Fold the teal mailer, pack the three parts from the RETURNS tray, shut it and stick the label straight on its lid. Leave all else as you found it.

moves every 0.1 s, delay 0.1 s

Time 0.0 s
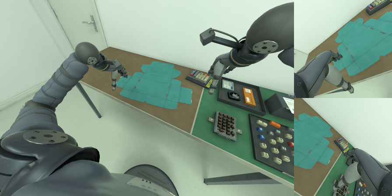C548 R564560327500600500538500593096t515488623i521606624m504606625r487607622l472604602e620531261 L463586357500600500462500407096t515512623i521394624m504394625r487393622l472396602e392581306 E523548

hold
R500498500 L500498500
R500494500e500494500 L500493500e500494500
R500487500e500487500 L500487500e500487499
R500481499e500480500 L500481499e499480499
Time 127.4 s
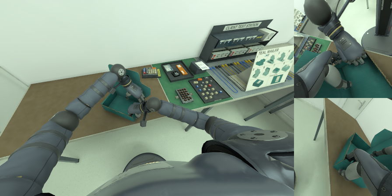C553 R480648321494600502405494531005t514536624i521555625m504555623r487556621l472554609e582615294 L479631341482598508407481532072t515498624i521410625m504413624r487408621l473408608e419592288 E485554

Rt502513496i499490496r500499500 L492491501i500499500m499489503
R502504502500499499500t502511497i499491497 L490482502499497503500i500502501m500490503
R505502505500498499500t502510497i499492497m500498499 L489484503500494500500m500498500
R510501509500496499500t501509497i500493497 L489491505501490499500m501505499
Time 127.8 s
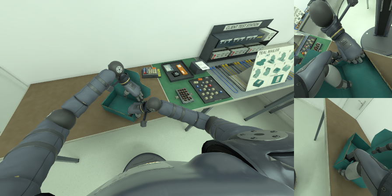C553 R481647320494600502405494530005t515536624i521556625m504555623r487555621l472554609e583615294 L476627341480598506407479530078t515498624i521408625m504402627r487408621l473408608e417590288 E485554

R515501513500494500500m500499500 L493496509501487498500m500506498
R519502516500492500500t501508498 L496496513500484497500
R522502518500491500500t501509497i499492497 L495496515500483497500m500502499
R525502520500490499500t501510497i499491497m500497499 L495496514501483497500
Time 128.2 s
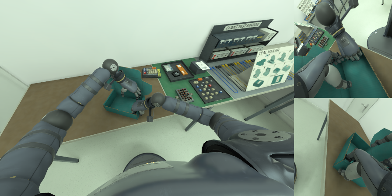C553 R487647325495600501402494520005t515535624i522556625m504556623r487555621l472554609e587611296 L473624345483598503402483510075t515498624i521408626m504408625r487408621l473408608e414590287 E485554

R526501521499489499500l501499500 L496498513501483496500
R527501522499488500500 L498501511501482496500
R528502522500488500500 L501505507501482496500
R528502522500488500500t500509497i499492497l500499500 L503507503501483497500
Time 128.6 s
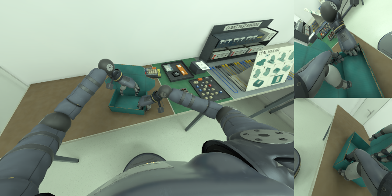C553 R497648334495600500400495504005t515535624i522555625m504555623r487555621l473554609e594603300 L472624350488599501402488484074t515498624i521409626m504409625r487408621l473408608e413591285 E485554

R527501521500488500500t500508498i499493498m500498500 L504509500501483497500
R526502521500489500500 L505508499501483496500
R525502521500489499500m501499500 L506508498501483496500
R523502519500490499500t501507498i499495498m501500499 L506507497501482496500
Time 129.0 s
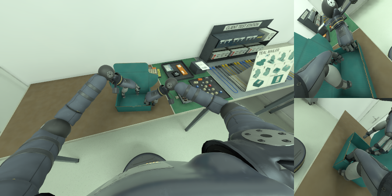C553 R508648343494600500401494487005t515535624i521555625m504555624r487555621l472554610e598598303 L474627350493600499409493460074t515498624i521409626m504409625r487408621l473408608e411596281 E485554

R521502516500491500500t500505499i500496499m500501500 L507507496501482496500
R517502513500492500500t500504499i500497499 L506506496501483497500
R513501510500494499500i500496499 L505504496501485497500
R509501507500496499500l500501500 L504503497501488497500
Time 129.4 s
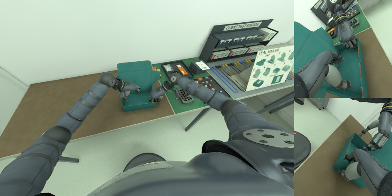C553 R516647349494600499403494474006t515535624i521556626m504556624r487555621l472554610e598596305 L477630348498600500422499438074t515498624i521409626m504409625r487408621l473408608e411602275 E485554

Rt500503499m500501501
Ri500496498
Rt500502500i500497499m500501501r500501500l500499500
hold
R500501500t500501500i500498500 L500504502t500492500i500506499m500508500r500508500l500508501
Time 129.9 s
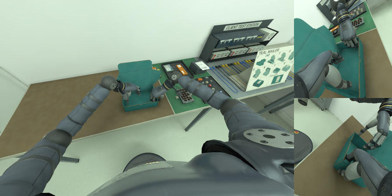C553 R517648350495600499404495472007t515534624i521556626m504557625r487555621l472554610e597595306 L478631348500600501427501432074t515498624i521409626m504409625r487408621l473408608e411604273 E485554

Rt500500499i500499500r500499500l500501500 L500514505500502500500t500487500i500510499m500512500r500512500l500512501
Rt500499500i500501500m500501500r500501500l500502500 L500522507499503500500t500488500i500511500m500512500r500512500l500511500
Rt500497500i500503500m500503500r500502500l500504500 L500524507499503500500t500495500m500506500r500505500l499503499
Rt500496500i500504500m500504500r500504500l500505500 L500524507500502500500t500492499i500506500r500505500l499502499
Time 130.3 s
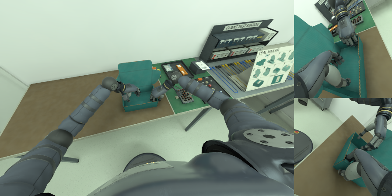C553 R517648350495600499404495472009t515534624i522557626m504558625r487555621l472555610e597595306 L478636349500600500425500433054t515487624i521418625m504419625r487419622l473420610e412605273 E485554

Rt500493500i500510500m500507500r500510500l500507500 L500524506501502500500t499500500i500502500m500502500r500502500
R500498500t500486500i500516499m500515500r500515500l500516500 L499523504501502500500t500497500i500504500m500504500r500503500
Rt500480500i499521499m500517500r500519501l499521501 L499521502t501488498i500508499m500504499
R501491500500500501500t500476500i499524500m500521501r500522501l500527499 L500520501t500498500i500502500m500502500
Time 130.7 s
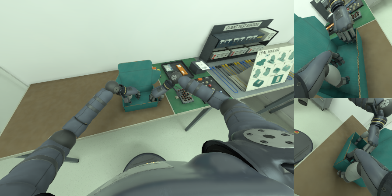C553 R517648350495600499404495472020t514528624i522564626m504563625r487563621l472561610e597595306 L478645352500600500424500436046t515483624i521422625m504422625r487423622l473422609e414607272 E485554

R502477500499501502500t501483500m500518500l500518499 L501520500t501491499i500505499m500503500
R505464503498503507500i500509500r500513499l502509498 L500517499t500505501i500497501m500500501
R511458508495507516500l501504498 Lt500503501
R516462515492510522500 L499514499t500505501
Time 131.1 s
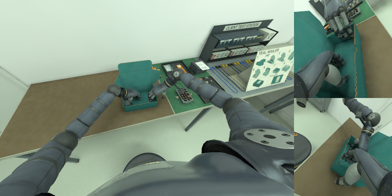C553 R518639351491600498404490474071t515503625i521590626m504589625r487587622l472590609e600593306 L478651353501600501423501436036t515478623i521428625m504426625r487424622l473422609e416608272 E485554

R518469523489512523500l500502499 Li500496500m500498500
R517475527487512522500l500499501e504502495 Lt500505501
R516478529486512522500 Lt500505502i500494501
R515479529486513521500l500499501 Lt500505502i500495501
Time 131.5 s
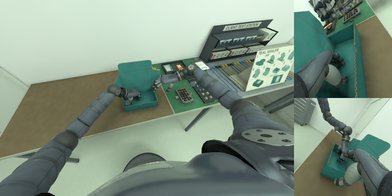C553 R524624358459590488410458493073t515502625i521590626m504591625r487591621l473592608e604592302 L478651353500600501423501436039t515480623i521427625m504425625r487424622l473422609e416608273 E485554

R515480529486513521500l500501500 L498514498499500500500t500506502
R515480529486513521500l500502499 Li501496500
R514480528486512521500
R513480528486512520500 Lt501506501m500501500
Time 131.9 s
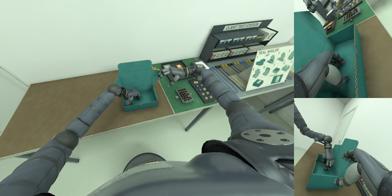C553 R529613370430569482428433520073t515502625i521590626m504591625r487591621l473592608e601596302 L478651354500600501423500436041t515480624i521424625m504424625r487424622l473422609e416608273 E485554

R512480528486512520500 Lt501506501i500499500
R501480528487511519500l500499500e483511502 Li500501500
R482480527490509514500e477510508 Lt501507501
R463483522494506508500l500499501e476508510
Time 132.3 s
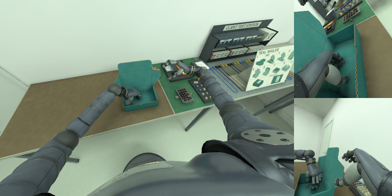C553 R533603381411542484455422545073t515502625i521590626m504591625r487591621l473592608e595599304 L478651354500600500423500436042t514481625i522422625m504425625r487424622l473422609e416608273 E485554

R451489513l500499501e478507509 Li499502500
R447495502501501501500e479510505
R449498495504500501500l500501500e480511501
R460501492509499502500e481511499 Li500502500
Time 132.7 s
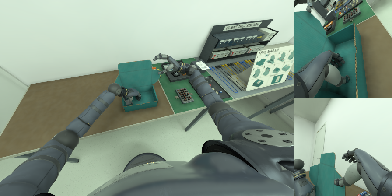C553 R515597386407534487464422550073t515502625i521590626m504591625r487591621l473591608e586603307 L478651354500600500423500436042t515481625i521424625m504425625r487424622l473422609e416608273 E485554

R479501491518498504500e482509500
R494501492525497506500e483507501
R501502492527496507500e484503504 Lt502507500
R501503492527496507500
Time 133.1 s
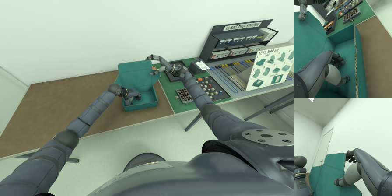C553 R504597382405532492468410529073t515502625i521591626m504591625r487591621l473592608e578607307 L478651354500600500423500436041t515481625i521425625m504425625r487424622l473422609e416608273 E485554

R501504492527496506500i500501500
R501508492527496505500t498506500i500498500m500498500 L496514497t502507501
R501513492527496505500t496511500i501494500m500497500
R500523493526496504500t494514500i501490501m500496500
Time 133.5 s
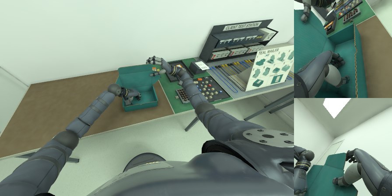C553 R505598378403524498476403490073t522504625i520593625m504591625r487591621l473592608e572607309 L478651354500600501423501436041t515481624i521425625m504425625r487424622l473422609e416608273 E485554

R499537494523497503500t493508500i501492501m500498500
R508538498516499501500t493498500i502496501m500501500
R527525503506503496500t493496500i502489500m500495500r500487500l500491501
R545511509499507492500t495495500i502485501l500489501e534499491
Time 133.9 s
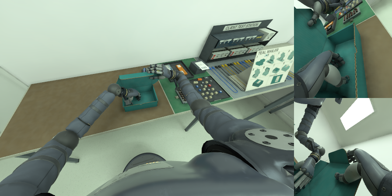C553 R507608375402519502482410460059t520519625i519597625m504588625r487591621l473592608e567604313 L478651354500600501423501436041t515481624i521425625m504425625r487424622l473422609e416608273 E485554

R556506511496509491500t495495500i501486501e541498489
R555507512494509489500t497495500e537494490
R545506514493509487500t499489500i500505500m500507500r500512500l500511499e532491493 Lt502509501
R533509515491509483500m500508500 Lt502508502
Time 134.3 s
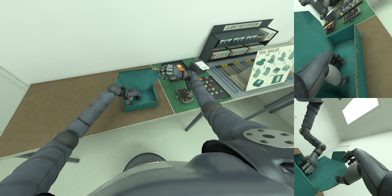C553 R527611378406531512467412466055t516513625i521584626m504583625r487579621l473581609e580603309 L478651354500600501423500436041t515482624i521427625m504425625r487424622l473422609e416608273 E485554

R521514517488508480500 Li501498501
R512518519487507479500l500502499
R507520521487506478500 Lt501509501i500499500
R504520520487506478500
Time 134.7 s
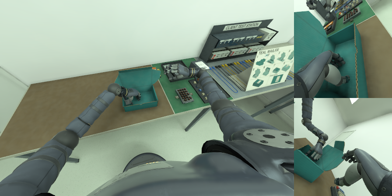C553 R538617385419557515441421485072t515504625i521590626m504591625r487591621l473592608e589598309 L478650354500600501423500436041t515481625i522425626m504425625r487424622l473422609e416608273 E485554

R502520520487506478500l499503499
R494519515488506480500 Lt501508500
R479514507491505486500
R470510493494503492500
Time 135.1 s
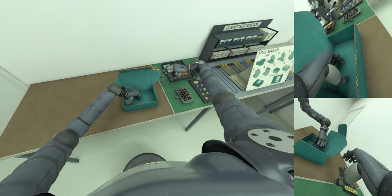C553 R540626392442581508419442504072t515503625i521590626m504591625r487591621l473591609e588592315 L478650354500600500423500436042t515481625i521425626m504425625r487424622l473422609e416608273 E485554

R475505477
R482502464500501500500e529515468
R482500458
R476501460500504501500
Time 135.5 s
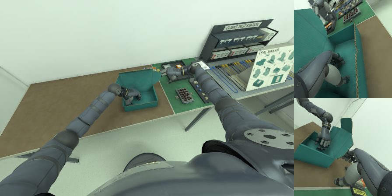C553 R530629384448585506415448509072t515503625i520590626m504591625r487591621l473592608e594597307 L478651354500600500423500436042t515482624i521425625m504425625r487424622l473422609e417608273 E485554

R469501469500513500500i502502500
R470501479500516501500 Lt501504500i500499500
R482500490500509501500i503506500 Lt500494500i500502500m500501500
R492500498 Lt501487498i500505499m500503499
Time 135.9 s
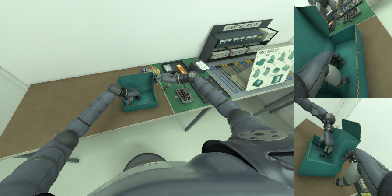C553 R520629371449585514418448522070t515503625i520588626m503589625r487591621l473592608e604601294 L478651354500600500423500436044t515485624i521426625m504425625r487424622l473422609e416608273 E485554

R497501502i502505499m501502500 Lt501481497i500508499m500504499
Ri501504499m501503500 Lt501482497
Lt501485498i500505499m500501500
Rm502503500 Lt500493499i500502500m500499500
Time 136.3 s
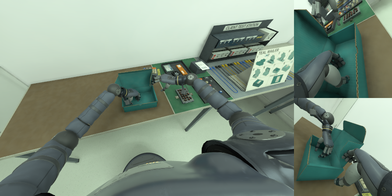C553 R519628370449585515419447524072t515503625i522591625m503589625r487591621l473592608e605601293 L478651353500600501423500436033t515477623i521429625m504429624r487424622l473422609e416608273 E485554

Ri500502500 Lt500501501i500499501m500498501
R507500503t500491500i499511500m501513500r500509500l500508497 L497505498t500502501i500498501
R523498505t500489500i499514499m501517500 L497491498t500507502i500495501m500495501r500498500l500498500
R535494506i499513498m500511499r500509500l499507497 L498473495t499513502i500492501m500493501r500496500l500496500
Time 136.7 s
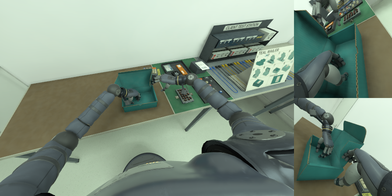C553 R520628369449585515419447524077t515501625i522594626m505593625r487593621l473593608e605601292 L478651353501600501423501436028t516471623i521430625m504428625r487424622l473422609e416608272 E485554

R539489504500501499500i499504499m499501500l499505498e517485494 L500455491t499513501i500491500m500493500r500495500l500495500
R536483499499502498500i500497501m499497500e522479493 L500449485i500494500r500497500
R529475495498504496500i500495502e524474492 L497449482
R523469492497505494500e525470491 L488456480
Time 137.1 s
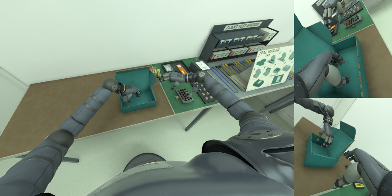C553 R535624370450586515418448525096t515493624i521605624m504603625r487602621l472600605e612595289 L477635349500600500423501436050t515485624i521420625m504420625r487419622l473417609e412605273 E485554

R520467491497505494500m500499500e525466491 L472465478
R519466490497505494500 L460475476
R519466490497505494500 L453482476
R520466490497505494500 L452485477
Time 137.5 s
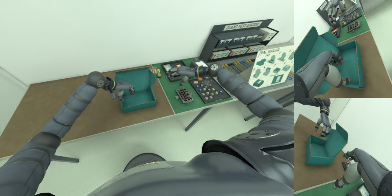C553 R545611367459590515416456534093t515492624i521600626m504601625r487602621l472600605e623581285 L468620340500600501423501436052t515486624i521420625m504420625r487419622l473417609e401601269 E485554

R520467491497505495500 L452485477
R521467491497505495500 L453484476501499499500
R520466490498505494500 L454483473502497497500
R519465490498505494500e508426488 L455482471503495496500
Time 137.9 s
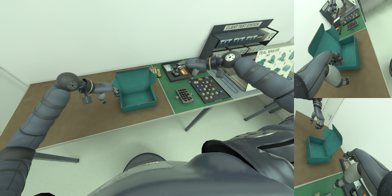C553 R554597363468594514416465542093t515492624i521600626m504601625r487602621l472600605e631563281 L447613329501600501424502435052t515486624i521420625m504420625r487419622l473417609e387596255 E485554

R518466490497505494500e502429486 L456481470504494496500
R521465491497505495500e498442483 L456481470505494495500
R520467490497505495500e496455482 L457481469505494495500e474467438
R519471491497504495500 L463483473504494495500
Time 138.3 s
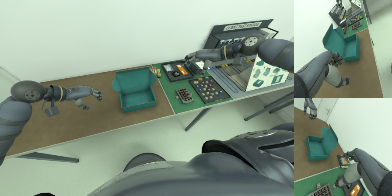C553 R563582359477596512417474549093t515492624i521600626m504601625r487602621l472600605e633534274 L429605317507599508430511430052t515486624i521420625m504420625r487419622l473417609e374589233 E485554

R514478493498503496500 L472487480503495497500
R511484496498503497500 L478491485502497498500
R509486497498503497500 L481492487501497498500e493465470
R508487497499502497500 L483492488501497498500e496470474
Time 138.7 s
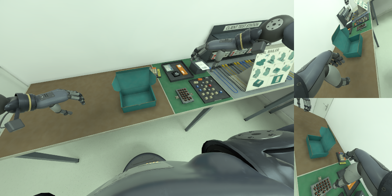C553 R569572356483598511418480554093t515492624i521600626m504601625r487602621l472600605e631523269 L416599308512598515435519426052t515486624i521420625m504420625r487419622l473417609e368575213 E485554

R505492497 L490495492e499485486
Le500496495
R500500501
L500501502500500500500
